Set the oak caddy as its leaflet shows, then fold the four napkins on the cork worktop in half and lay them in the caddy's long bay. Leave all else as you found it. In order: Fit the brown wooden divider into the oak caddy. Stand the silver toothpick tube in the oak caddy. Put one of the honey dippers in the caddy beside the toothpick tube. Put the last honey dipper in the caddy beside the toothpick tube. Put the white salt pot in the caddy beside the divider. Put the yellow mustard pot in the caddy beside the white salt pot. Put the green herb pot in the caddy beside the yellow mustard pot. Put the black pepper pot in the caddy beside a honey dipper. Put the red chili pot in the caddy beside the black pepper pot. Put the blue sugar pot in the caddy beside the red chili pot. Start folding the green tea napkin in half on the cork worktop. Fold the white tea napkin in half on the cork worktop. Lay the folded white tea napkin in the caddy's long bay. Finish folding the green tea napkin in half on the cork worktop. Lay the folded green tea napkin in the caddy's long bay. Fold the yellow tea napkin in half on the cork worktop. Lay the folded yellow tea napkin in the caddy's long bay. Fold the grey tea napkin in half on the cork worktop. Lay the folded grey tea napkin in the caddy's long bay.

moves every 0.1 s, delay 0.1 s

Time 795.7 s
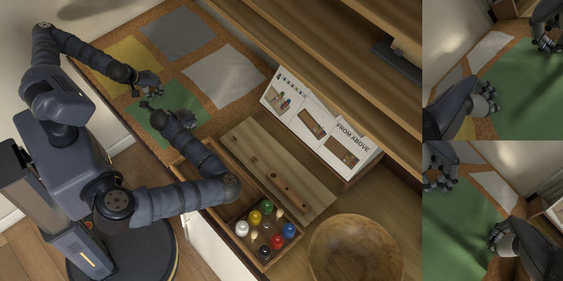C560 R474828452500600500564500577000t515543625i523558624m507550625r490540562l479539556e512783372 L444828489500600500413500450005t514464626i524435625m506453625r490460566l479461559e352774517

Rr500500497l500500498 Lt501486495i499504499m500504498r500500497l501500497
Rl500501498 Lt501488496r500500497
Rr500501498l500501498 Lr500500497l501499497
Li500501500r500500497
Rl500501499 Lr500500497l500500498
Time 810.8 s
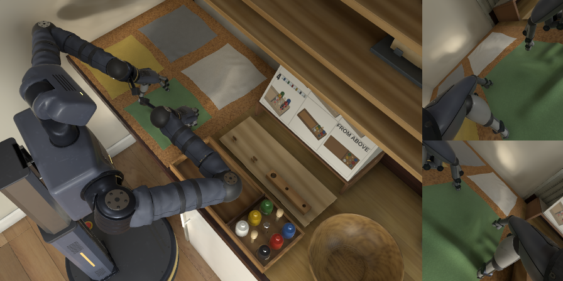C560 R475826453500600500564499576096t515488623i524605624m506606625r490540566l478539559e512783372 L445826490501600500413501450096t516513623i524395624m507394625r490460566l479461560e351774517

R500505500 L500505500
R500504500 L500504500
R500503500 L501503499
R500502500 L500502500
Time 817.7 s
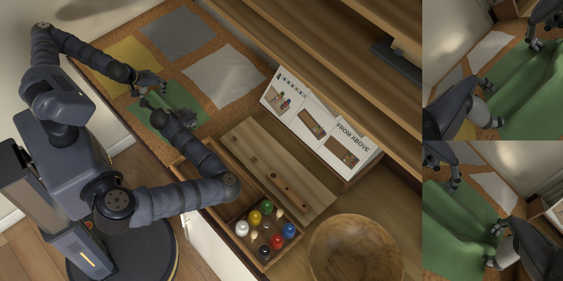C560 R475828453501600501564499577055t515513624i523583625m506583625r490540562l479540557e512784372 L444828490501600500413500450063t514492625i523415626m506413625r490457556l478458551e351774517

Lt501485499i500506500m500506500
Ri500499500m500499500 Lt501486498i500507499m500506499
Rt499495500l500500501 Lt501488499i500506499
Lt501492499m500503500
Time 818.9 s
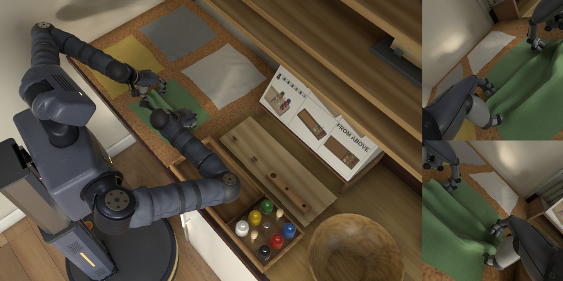C560 R475828453501600501564499577050t515516624i523580625m506580625r490540565l479539559e512784372 L445828490501600500413501450051t515486624i523419625m506420625r490460565l478461557e351774517

Rt499494501l500500501 L500502500m500498500
Rt499494500 Lt501505501l500500502
R500500500t499494500 L500500500l500500502
Rt499493500
Lt500504500
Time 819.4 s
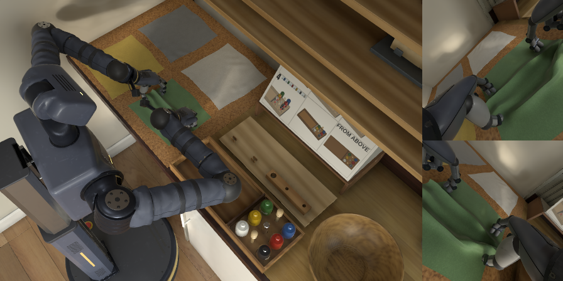C560 R475828453501600501564499576055t515511624i523581625m506581625r490540566l479539560e512784372 L445828490501600500413501450055t515488625i523419625m506418625r490460566l478461559e351774517

hold
Rt500499500 Lm500501500
hold
Ri500499500m500499500 Lt500501500i500501500
Rt501502500 Lt500496500i500502500m500502500
R501500500t501507499i500497500m500497499r500500499l500500499 Lt500489499i500506500m500505499r500500498l500500498
Rt500505500m500497500r500500501l500499500 Lt501482498i500509500m500508499r500500497l501500497
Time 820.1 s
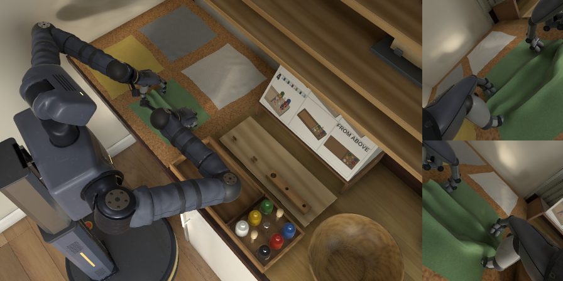C560 R475828453501600501564499577056t515509625i523580625m506581625r490540566l479539560e512784372 L445828490501600500413501450054t515488624i523420625m506419625r490460566l479461560e351774517

R501500501t500505500i500496500m500496500r500500501 L501500501500500500500t501481497i499509499m500508498r500500497
R502500502t500502500i500499500m500500501r500500501l501500500 L502500501t501486498i499508499m500508499r500500497l501499497
Rt500507500i500497500m500498500r500500498l501501499 Lt500494499l500500498
R501500500500500501500t500504500m500497500r500500499l501500500 L501500500t500500501i500502500
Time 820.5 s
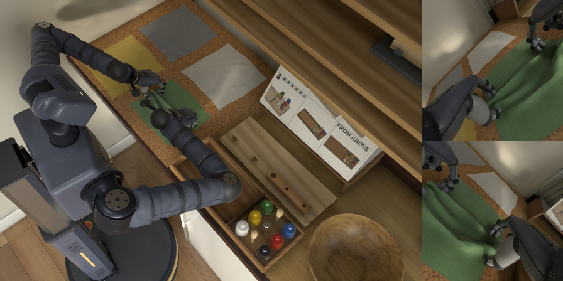C560 R475828454501600501564499577048t515514624i523577625m506577625r490540567l479539560e512784372 L445828490501600500413501450025t516469622i523430625m506429623r490460562l479461556e351774517

R501500500t500504500 Lt499506501i501498500m500499501r500500502l500500502
Rt499500500m500499500r500500501l500500501 Lt499511502i501496501m500496502r500499504l500500502
R501500501t500502500m500499500 L501500500500500501500t499508502i501497501m500498502
R501500501t500507499i500497500m500497499r500500499l500500499 Lr500500502l500500502
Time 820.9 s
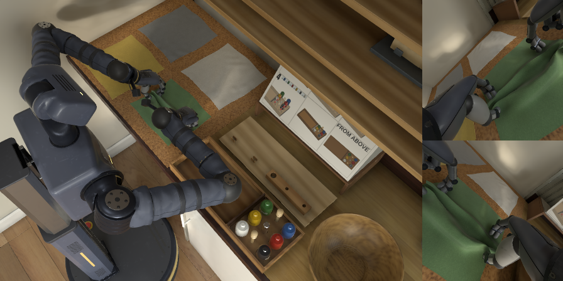C560 R476828454500600501564499576041t515518624i523575625m506575625r490540566l479539559e512783372 L445828490501600500413501450028t515473623i523430625m506430624r490460563l479461557e351774517

R501500501t500505500i500496500m500495500r499500500l500499500 L501500501t500499500i500501500m500501500r500500501l500500502
Rt500504500i500496500l500499500 Lt500495499i500502499m500502499
R501500501t500501500i500499500m501500500l500500501 Lt501489498i499505499m500504499r500500498l500500499
R501500501499500500500t500507499i500497500m500498499r500501498l500501499 Lt501485497i499507499m500507498r500500497l501500497
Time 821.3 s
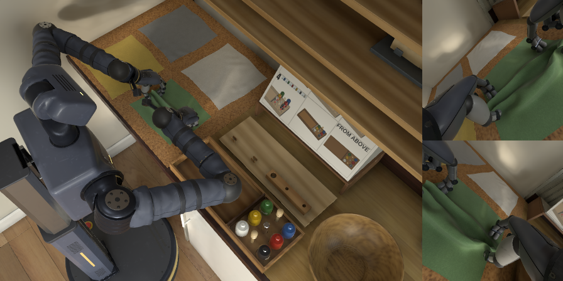C560 R476828454500600501564500576033t515523624i523571625m506570625r490540566l479538559e512783372 L445828491500600500413500450031t515475624i524430625m506430625r490460566l478461559e352775517

Rt500503500i500497500m500497500r501500500l500501500 Lt501486496i499507499m500507498
R501500500t500504500i500498500m500497500 L501500500i500505499r500500497l501499498
R501500500t501509498i500495499m500494499r500500498l501500498 Lt500498500i500502500m500502500r500500497l500500498
Rt501515496i499493498m500492498 Lt500504502i500499501m500499501l500500498
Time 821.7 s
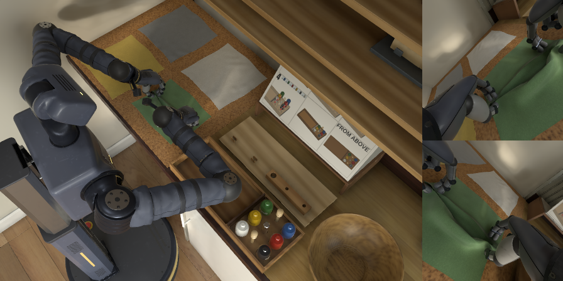C560 R476828454500600500564500577026t515527624i523568625m506568625r490540566l478539559e512783372 L445828491500600500413500450007t516460620i523437624m506437623r491460562l479460556e352775517

Rt500497501i500500501m500501501r500500499l501500500 Lt499506503r499500497l500500498
Rr500500502l500500502 Lt499505502i501499501m500499501l500499498
Ri501504501 Lt500504501r499499499l500499499
Lt500502501m500500501r500499501l500500501
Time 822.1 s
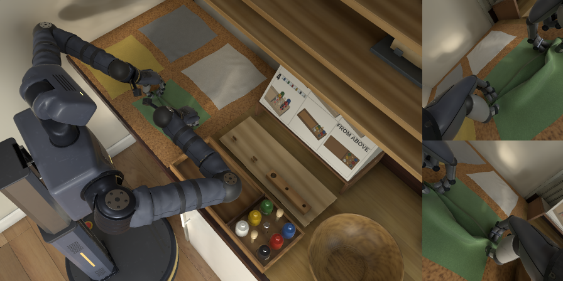C560 R477828454500600500564500577023t515528624i523566626m506567625r490540565l479539559e512783372 L446828491500600500413500450013t515465623i523436625m506437624r490460559l478460553e352775517

Lt500502501r500499502
Lr500500502l501501502
Rt499501500i500498500m500498500 Lr500500502
Rt500505499m500498499 Lt500501500r500500502l500500502
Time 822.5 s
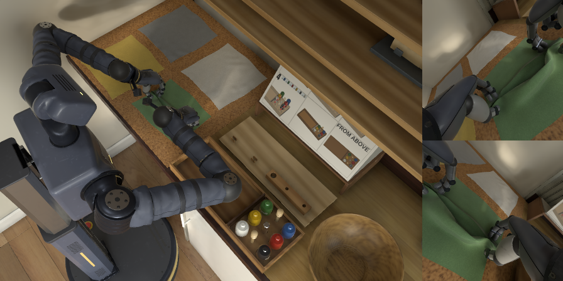C560 R477828454500600500564500576026t515527625i524568625m506567625r490540566l479539560e512783372 L446828491500600500413500450016t515467624i524436625m506437625r490459561l479460555e352775517

Rt501511497i499496499m500495498r500500498l500500498 Lt500502500i500499500m500499500r500500502l500500502
Rt501515496i499494499m500494498r500500497l501500497 Lt500504500r500501503
Rt501509498i499496499m500496499r500500497 Lt500501500i500502500m500501500r500501504l501501503
R501500500t499495502i501499501m500500501r500500502l500500502 Lt500496500i500502500r500500502
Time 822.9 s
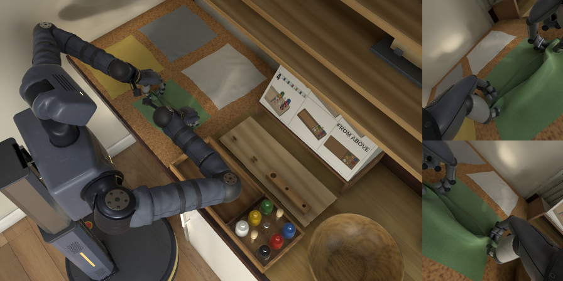C560 R477828454500600500564500576008t516539622i523562624m506561624r490540564l479539557e512783372 L446828491500600500413500450019t515470624i524436625m506436625r490460564l478460557e352775517

Rt499496502i500501501m500500501r500500502l500500502 L500500501t501489498i499504499m500504499r500499499l501500500
Rt500504499i500497499m500496499r500501499l500500499 Lt501484495i499507498m500507497r500500497l501500497
Rt501510497i499494498m500494498r500500497 Lt501489496m500506498r500500497
Rr500500497 Lt500495498m500503499r500500497l500500497
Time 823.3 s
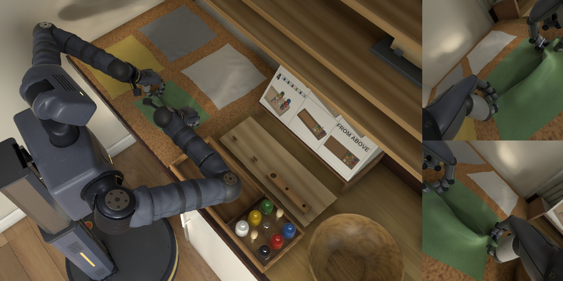C560 R477828454500600500564500577006t516539622i523560624m506559624r490540564l479539558e512783372 L446828491500600500413500450001t516458621i523441624m506442623r490460563l479461557e352775517

R500500501t501508497i500496499m500496499r500500497l501501498 Lt501495498i499504499m500503499r500500497
Ri500496499r500500497l501501498 Lt501494498r500500497l500500498
Rt501508497m499496499l501501498 Lt501493498r500500497l500499498
R501500500i499496499r500500497l500500498 L501500500i500505499m499503499l501499498
